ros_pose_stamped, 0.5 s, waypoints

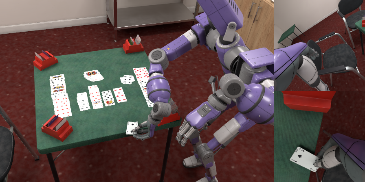R 544 55 8, 82 -32 -48, -41 26 -88, 0, tips 15 40 125, 21 53 126, 4 54 126, -13 51 122. L 439 389 362, 0 0 -100, -98 -21 0, 96, tips 15 12 123, 21 -106 124, 4 -106 125, -13 -107 122. Camera 835 935 1131, -23 -70 -67, -96 28 3
right_pose: {position: {x: 0.5443, y: 0.0553, z: 0.0079}, orientation: {x: -0.452, y: 0.731, z: -0.408, w: 0.310}}
right_gripper: {position: 0.0000}
right_thumb: {thumb_x: 0.0151, thumb_y: 0.0399, thumb_z: 0.1254}
right_index: {index_x: 0.0212, index_y: 0.0529, index_z: 0.1264}
right_middle: {middle_x: 0.0042, middle_y: 0.0536, middle_z: 0.1259}
right_ring: {ring_x: -0.0125, ring_y: 0.0513, ring_z: 0.1216}
left_pose: {position: {x: 0.4393, y: 0.3888, z: 0.3619}, orientation: {x: 0.777, y: -0.630, z: -0.001, w: 0.000}}
left_gripper: {position: 0.0960}
left_thumb: {thumb_x: 0.0151, thumb_y: 0.0120, thumb_z: 0.1231}
left_index: {index_x: 0.0211, index_y: -0.1057, index_z: 0.1242}
left_middle: {middle_x: 0.0040, middle_y: -0.1063, middle_z: 0.1253}
left_ring: {ring_x: -0.0125, ring_y: -0.1069, ring_z: 0.1216}

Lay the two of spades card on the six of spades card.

right_pose: {position: {x: 0.5449, y: 0.0450, z: 0.0504}, orientation: {x: -0.452, y: 0.731, z: -0.407, w: 0.310}}
right_thumb: {thumb_x: 0.0161, thumb_y: 0.0518, thumb_z: 0.1210}
right_index: {index_x: 0.0202, index_y: 0.0462, index_z: 0.1231}
right_middle: {middle_x: 0.0041, middle_y: 0.0509, middle_z: 0.1242}
right_ring: {ring_x: -0.0126, ring_y: 0.0488, ring_z: 0.1218}
left_pose: {position: {x: 0.4392, y: 0.3889, z: 0.3619}, orientation: {x: 0.777, y: -0.630, z: -0.001, w: 0.000}}
